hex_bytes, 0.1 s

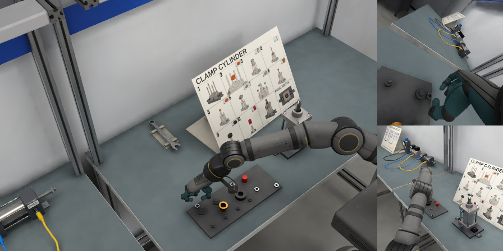R -12 1185 805, 0 100 0, -99 0 -13, 13, tips 14 21 91, 14 57 91, 5 37 63. Base. Camera 1220, -2 72 69, 100 3 0

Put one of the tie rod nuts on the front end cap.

80980A81E7FE8137E4D8F800800800800800800800800800800800800
